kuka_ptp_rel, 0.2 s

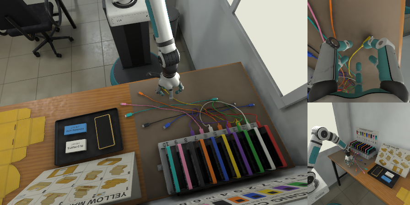R joints -14 35 105 3 33 -91, 591 145 849, 10 6 -99, -22 97 3, 61, tips 0 -39 147, 33 -13 145, 23 31 146, -23 31 147, -37 -12 146. Torso joints 654. Base. Camera 953 3 1599, -38 6 -92, 20 98 -2

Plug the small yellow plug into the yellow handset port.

GRIP(60.9)
SET_index({index_x 2.5, index_y 0.4, index_z 0.0})
